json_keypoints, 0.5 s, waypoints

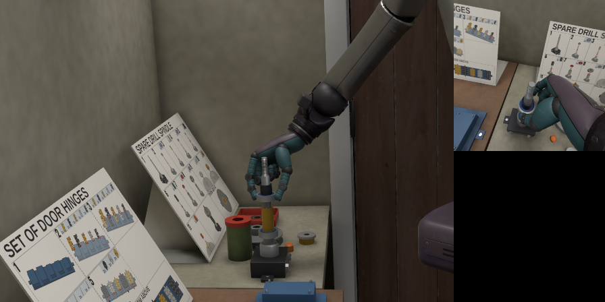R 496 183 163, -26 39 -88, 84 55 0, 20, tips 16 23 124, 15 71 125, 6 45 63, -10 43 56, -22 42 51. Base. Camera -562 1080 559, 78 -59 -21, -61 -79 -7
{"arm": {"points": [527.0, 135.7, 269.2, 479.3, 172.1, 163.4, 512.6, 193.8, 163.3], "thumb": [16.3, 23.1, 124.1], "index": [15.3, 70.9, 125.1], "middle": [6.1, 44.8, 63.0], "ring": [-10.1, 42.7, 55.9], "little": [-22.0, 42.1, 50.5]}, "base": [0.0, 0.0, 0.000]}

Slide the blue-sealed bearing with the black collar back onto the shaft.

{"arm": {"points": [526.9, 135.2, 253.6, 486.0, 175.8, 147.6, 506.3, 189.1, 147.6], "thumb": [17.2, 48.6, 116.1], "index": [18.7, 46.5, 117.2], "middle": [6.1, 44.9, 63.0], "ring": [-9.7, 41.5, 57.0], "little": [-21.2, 41.1, 51.2]}, "base": [-0.1, 1.0, 0.000]}
